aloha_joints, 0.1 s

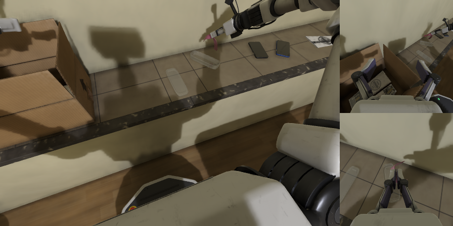R joints 135 37 79 36 -23 92, 719 -469 751, 69 27 -67, 38 -92 2, 2. L joints 168 21 112 74 -31 67, 599 215 981, 67 -62 -40, -67 -74 1, 96. Torso joints 362. Camera 120 -24 1161, 51 -18 -84, -34 -94 0
[2.938, 0.365, 1.956, 1.284, -0.537, 1.165, 1.00, 2.354, 0.648, 1.386, 0.624, -0.407, 1.609, 0.02, 0.362]

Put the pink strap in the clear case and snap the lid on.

[2.938, 0.366, 1.956, 1.284, -0.538, 1.165, 1.00, 2.329, 0.630, 1.346, 0.559, -0.567, 1.579, 0.00, 0.362]
